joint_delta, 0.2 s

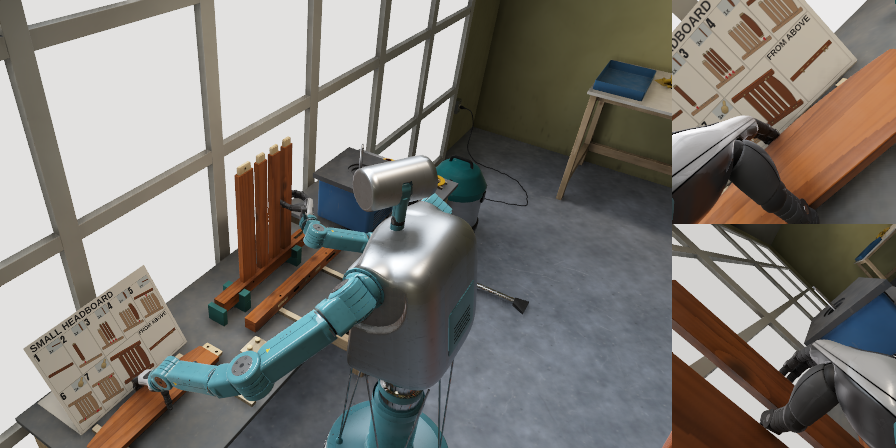R joints 38 20 -43 101 -55 -84 163, 633 -241 311, 100 -1 2, -1 -100 0, 53, tips 15 13 125, 21 81 126, 4 81 125. L joints 50 57 -59 58 80 -29 -7, 567 505 29, -1 0 -100, -100 1 1, 96, tips 16 11 123, 21 -108 123, 4 -107 125. Torso joints 242. Base. Camera -385 1175 1474, 40 -70 -59, -84 -53 6

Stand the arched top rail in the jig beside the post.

R501504509538508485467499t500500500i500500500m500500500 L511531501551475476544493t501463502i499528505m500515501 B500500500
